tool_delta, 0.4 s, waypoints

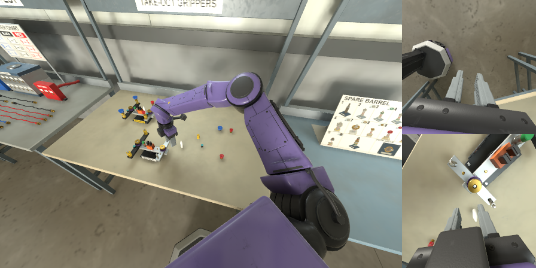R -158 552 440, 0 100 0, -65 0 76, 37. L -522 448 -32, 0 100 0, -72 0 70, 26. Base. Head -30 48. Camera 669, 0 75 66, 100 0 0

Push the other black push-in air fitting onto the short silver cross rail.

R350434566501500500500 L499500500500500500500 B500500500
